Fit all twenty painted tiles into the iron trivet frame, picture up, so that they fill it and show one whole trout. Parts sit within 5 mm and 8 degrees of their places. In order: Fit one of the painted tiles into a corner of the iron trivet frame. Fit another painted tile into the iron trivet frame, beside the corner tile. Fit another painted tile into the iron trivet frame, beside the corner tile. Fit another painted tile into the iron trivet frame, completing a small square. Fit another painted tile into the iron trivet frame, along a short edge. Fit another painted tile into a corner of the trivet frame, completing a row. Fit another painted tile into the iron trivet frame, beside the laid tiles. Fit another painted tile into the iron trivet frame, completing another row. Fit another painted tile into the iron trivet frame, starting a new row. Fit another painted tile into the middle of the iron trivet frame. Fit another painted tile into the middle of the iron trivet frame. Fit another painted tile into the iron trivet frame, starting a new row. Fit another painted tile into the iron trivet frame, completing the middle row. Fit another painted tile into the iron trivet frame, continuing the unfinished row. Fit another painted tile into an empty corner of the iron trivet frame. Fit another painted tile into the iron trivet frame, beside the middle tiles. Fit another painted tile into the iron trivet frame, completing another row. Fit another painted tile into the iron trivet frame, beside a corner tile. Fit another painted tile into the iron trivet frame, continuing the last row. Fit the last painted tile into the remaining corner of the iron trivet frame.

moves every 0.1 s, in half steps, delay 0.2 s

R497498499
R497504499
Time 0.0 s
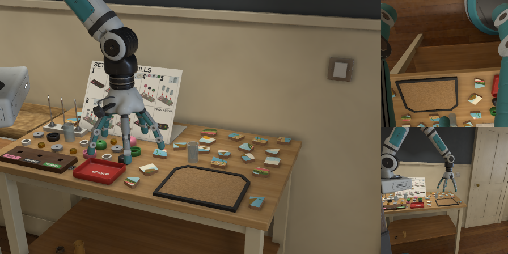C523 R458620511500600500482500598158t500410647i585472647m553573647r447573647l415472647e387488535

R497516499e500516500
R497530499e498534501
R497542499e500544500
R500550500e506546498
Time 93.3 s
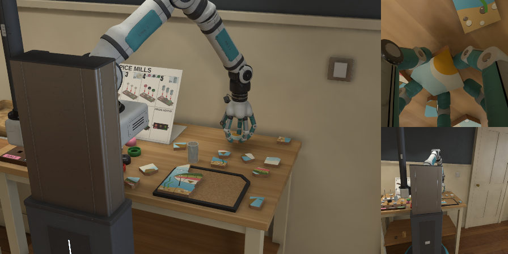C523 R543678650500600500587500451051t500462646i528491646m519528646r483522646l465488646e488539611

R443468423500484500500i490500496m495493496r507491495l511504496
R433472410500484500500
R430474405499482503500
R429478403499480503500
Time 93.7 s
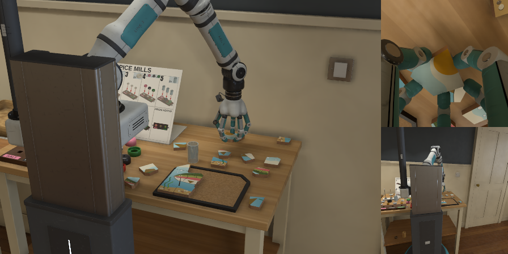C523 R532672636500600500592500460051t500462646i528491646m519528645r483523646l465488646e479526601

R429486403498482501500
R429504403498482501500
R432524408498482501500
R444540425498484501500
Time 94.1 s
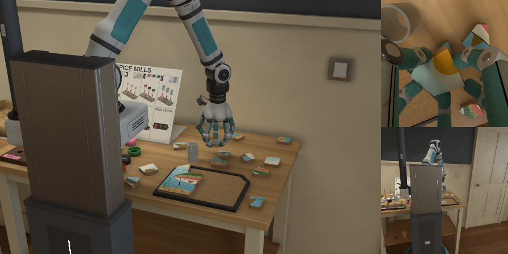C523 R519668617499600500596501472051t500462646i528491646m520527645r483523646l465489646e472519593

R457546444498488501500
R476540468498494501500
R490528485
R497514495
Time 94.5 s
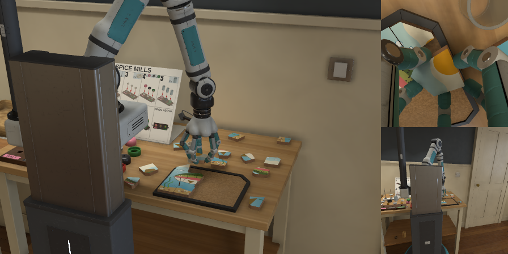C523 R505677599499600499599501484051t500462646i528491646m520527645r483523646l465489646e475519588

hold
hold
hold
hold
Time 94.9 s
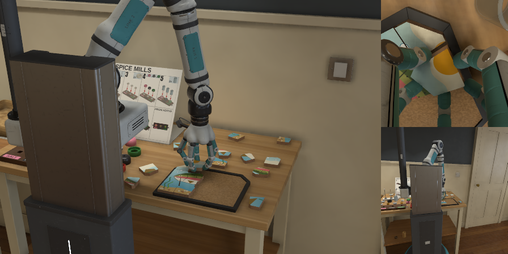C523 R505680598499600499599501484051t500462646i528491646m520527645r483523646l465489646e477520588

hold
R501500502
hold
hold
Ri490499496m495494498r506492496l512503496
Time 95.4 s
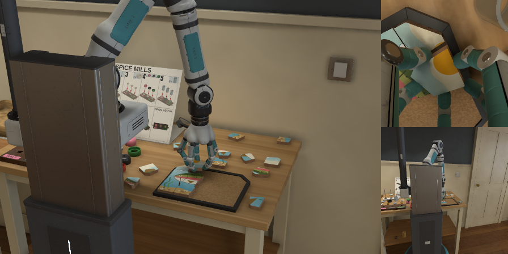C523 R505680599499600499599501484051t500462646i528491646m520527645r483523646l465489646e477521589

hold
R499500498500498500500
R499502498
R499506498500498500500
R499508498
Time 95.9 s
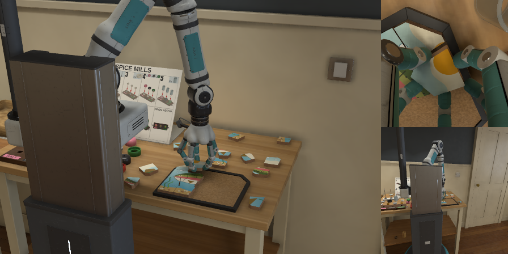C523 R505681599499600499599501485051t500462646i528490646m520527645r484523646l465489646e478521589

R498506497
R495502496
R492500496
R496498498
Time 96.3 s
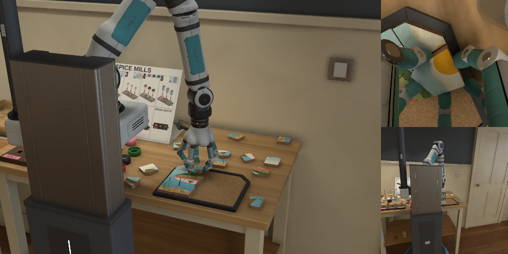C523 R505682598499600499599501486051t500462646i528490646m520527645r484523646l465489646e479522589

R499498498
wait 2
Rt500505499i495500498m497497499r502496498l506501498
Rt500501500i499500500m499500500r500499500l501500500
Rt500499500i501500500m500501500r500501500l499500500
Rm500501500r500501500
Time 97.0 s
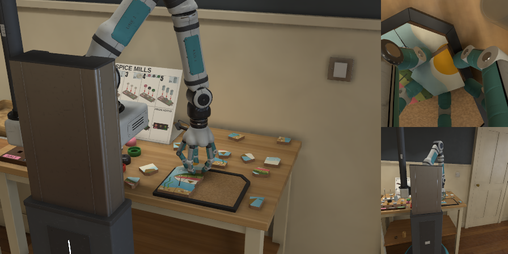C523 R504682598499600499599501486051t500462646i528490646m520528646r484523646l465489646e479522589

Rt500499500i501499500m501501500r499501500l499500500
hold
Rt500495500i505498500m503504500r497504500l495498500
Rt500494500i510497500m504505500r494508500l494498500
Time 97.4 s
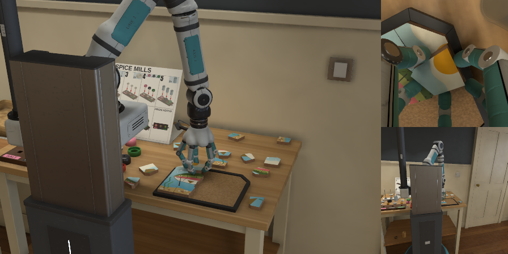C523 R504682598499600499599501486055t500460647i530490646m521529646r483525646l463488646e479522589

Rt500496500i510497500m504505501r492510500l496498500
Rt500499500
Rt500501500i504499500m501502500
hold
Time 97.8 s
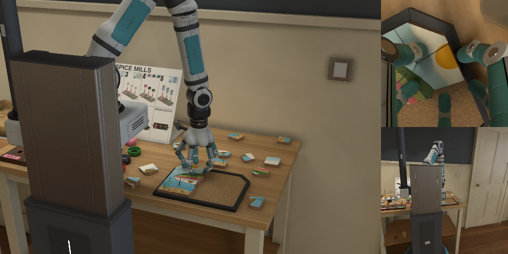C523 R504682598499600499599501486069t500455647i539487646m525534646r476532647l458486647e479522589

Rt500501500
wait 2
R499488498t500504500i497501500m498498500r502497500l503501500
R500472500t500503499i497501499r502497499l503501499
R511454505t500506498i492503498m495493498r505493498l508503498
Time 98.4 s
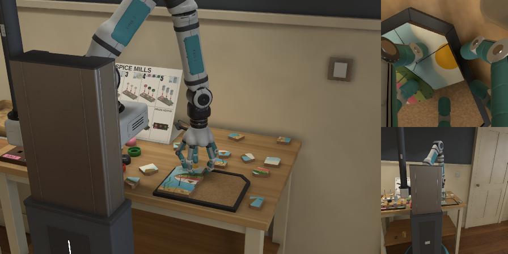C523 R504682598499600499599501486072t500456647i542486647m525535646r474535647l458486647e478521589

R523444513t500502500i498501500m500499500r501499500l502501500
R552460530499500498500t500501500i499501500m499499500r501499500l501501500
R578486543t500504499i495502499m497496499r503496499l505502499
R594502552499502498500t500500501i501500501m501501501r499501501l499500501
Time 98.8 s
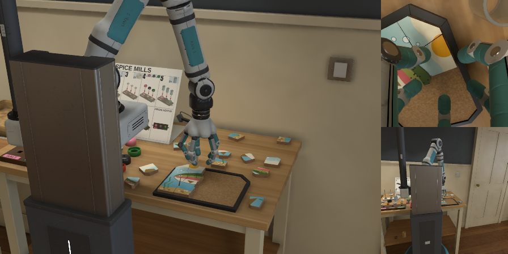C523 R508672600499600499599501486061t500461646i537488646m523531645r477531646l463488646e471517587

R602504557i502499501
R604504557
R603504555501500497500t500499500
R602504557499502496500
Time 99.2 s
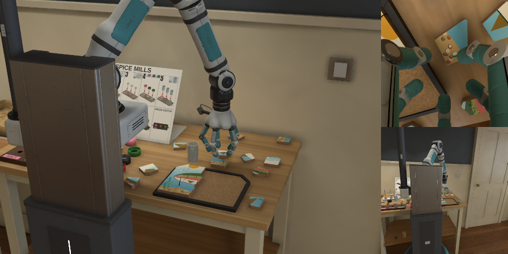C523 R527672611500600498599500485061t500461647i536488646m523531646r477531646l463488646e478522591

R600504558
R602506557499500496500
R602508557
R600508555499500496500
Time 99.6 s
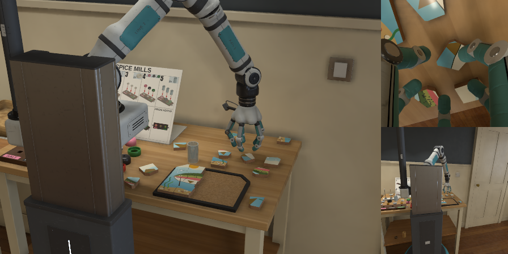C523 R553674625501600497599498484064t500460647i538488646m524532647r476532647l462488647e492537600

R600508555499502496500
R598508554
R594510552502500496500
R582508546501500494500
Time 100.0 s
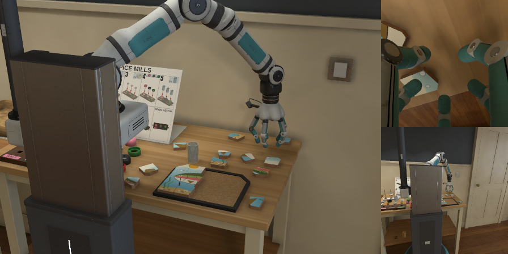C523 R576676638503600496599496483064t500460647i538488646m524532647r476532647l462488647e502554606

R568506539
R560506534
R551508528
R538510520501500497500
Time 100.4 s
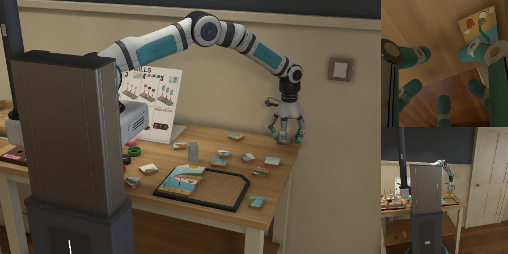C523 R593679648504600496598495483064t500460647i538488646m524532647r476532647l462488647e508575610

R521504513
hold
R499496498
hold
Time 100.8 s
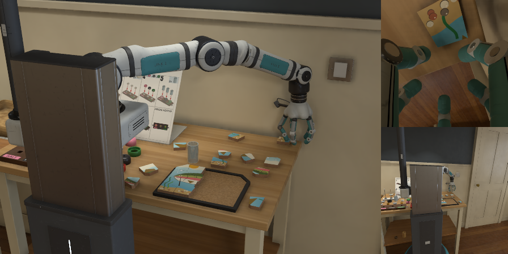C523 R600681652505600496598494483064t500460647i538488646m524532647r476532647l462488647e510589611

hold
hold
hold
R494496499
hold
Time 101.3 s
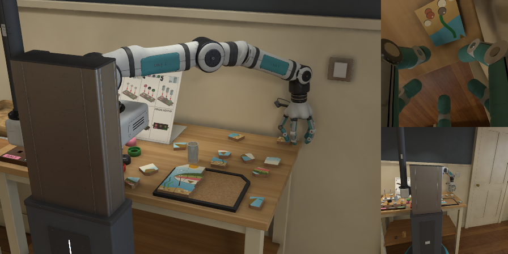C523 R600681652505600496598494483064t500460647i538488646m524532647r476532647l462488647e510588611

hold
hold
R499510498
R499524498
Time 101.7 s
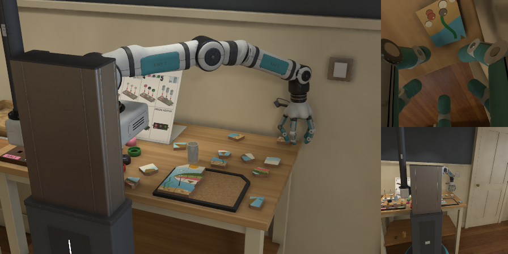C523 R600681652505600496598494483064t500460647i538488646m524532647r476532647l462488647e509587611

R496526498
R494516499
R487508499
R477500499
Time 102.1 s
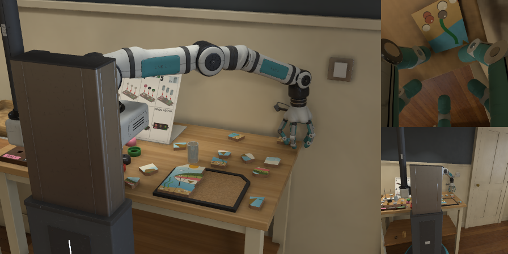C523 R600685652505600496598494483064t500460647i538488646m524532647r476532647l462488647e510592611

R474496498
R474496498
R473498499
R473496499
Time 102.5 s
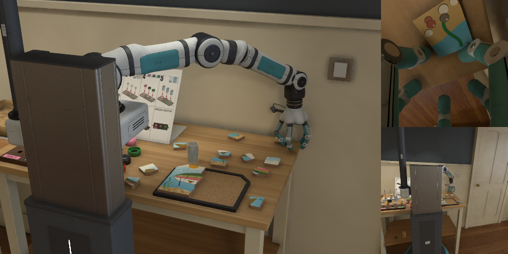C523 R595686652506600496598494483064t500460647i538488646m524532647r476532647l462488647e509583611

R473496499
R473496499
R474498498
R474498498
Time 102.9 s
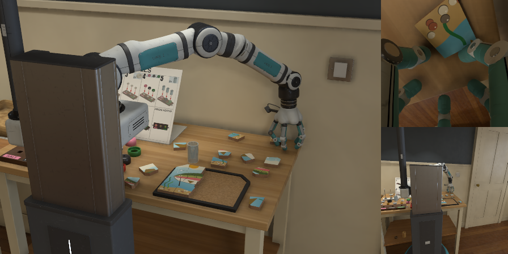C523 R591686652506600496598494483064t500460647i538488646m524532647r476532647l462488647e507577612

R473498499
R474496498
R474496498
R474496498
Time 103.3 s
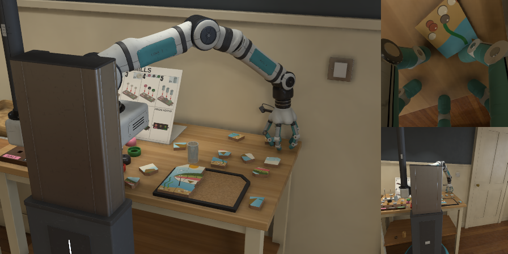C523 R585686652506600496598494483064t500460647i538488646m524532647r476532647l462488647e505570612

R473498499
R474498501
R474498498
R477496499
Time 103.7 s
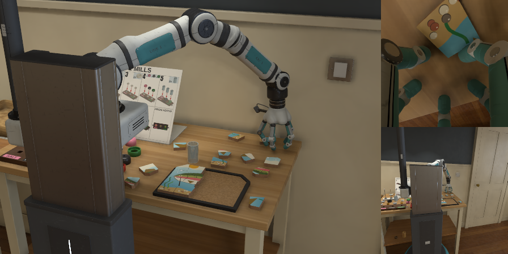C523 R580686652506600496598494483064t500460647i538488646m524532647r476532647l462488647e504566613

R487494499
R497490499
R502476499
R501464497
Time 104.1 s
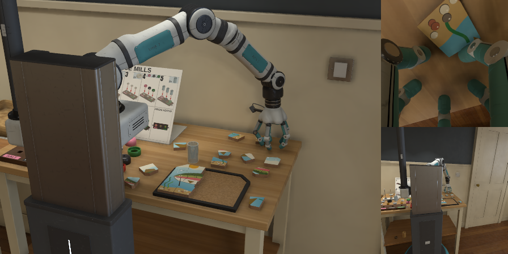C523 R577686652506600496598494483064t500460647i538488646m524532647r476532647l462488647e502562613

R499472498
hold
hold
hold
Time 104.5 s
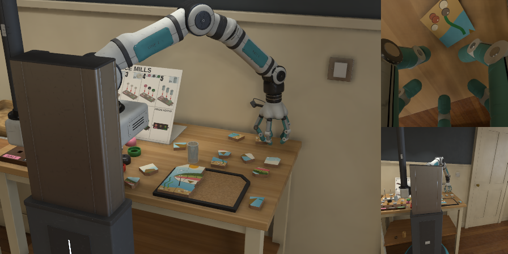C523 R577681652506600496598494483064t500460647i538488646m524532647r476532647l462488647e501560612

R490492510501494502500t500501500i499500500m499499500r501499500l501500500
R480486521502484503500t500503499i496501499m497496499r503496499l505501499
R465486538503470505500t500501500i499500500m499499500r501499500l501500500
R457492551503460508500
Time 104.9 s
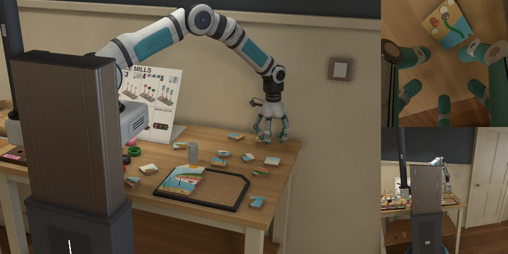C523 R575679654504600497599495489061t500461646i537488646m523531646r477531647l463488647e500559613

R463498545502466506500
R476502529503478505500
R486502512
hold
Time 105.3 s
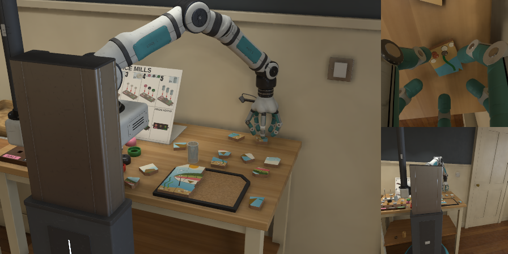C523 R568679663501600499599499512060t500461646i536488646m522531646r478530647l464488647e498558616

R499498498500500500500
hold
R499500498t500501500i499501500m499499500r501499500l502501500
R499516498t500505500i496502500m497496500r503496500l505502500
R499532498
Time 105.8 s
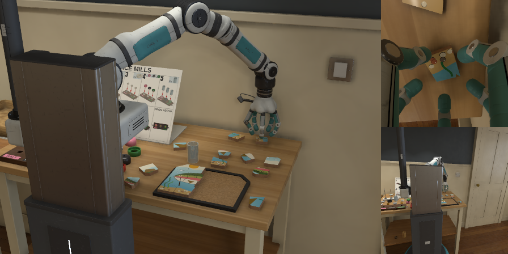C523 R567679664500600500599500514060t500461646i536488646m522531646r478530647l464488647e498559617

R497532499t500505500i496501500m497496500r503496500l505501500
R497524499t500505500i496501500m497496500r503496500l505501500
R499510498t500505500i496501500m497496500r503496500l505501500
Rt500499500i496501500m497496500r500500499l505502500
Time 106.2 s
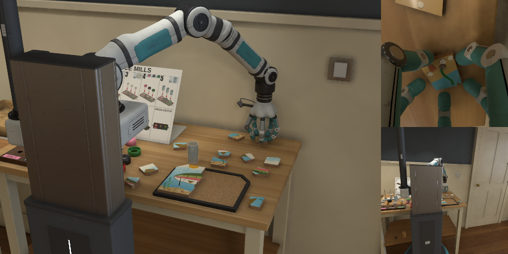C523 R567685664500600500599501514051t500466646i533490646m520527647r480527647l468490647e499563618

Rt500499500i496501500m500499500l500501500
Rt500502499i499500500m499499499r501498499l502501499
Rt500506498i495502498m496495497r504494498l507502497
Rt500509497i491503496m493491495r507490496l512504495
Rt500510497i488504495m492489495r508488495l514505494
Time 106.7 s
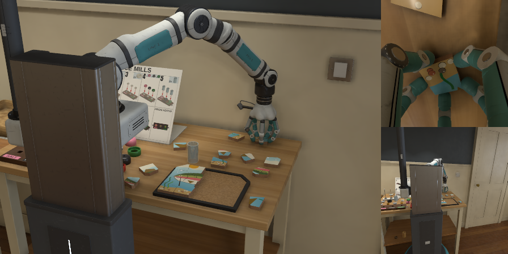C523 R568687664500600500599500514046t500468647i529491647m518524646r482525646l471491647e499564618

R497496499i489503495
R496484498m492491496
R495472493500498500500i490501496
R485460474500492500500t500510496
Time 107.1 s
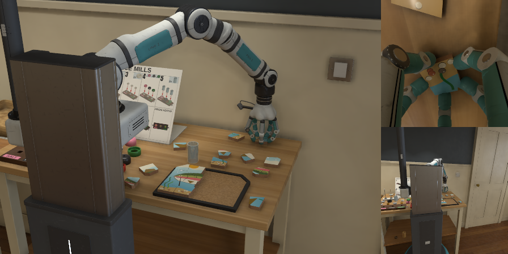C523 R567686664500600500599500514044t500469647i527492646m518522646r483525646l472491647e499563618

R470458453501484502500
R454468425502474503500
R442484404503466505500
R437492393503462505500
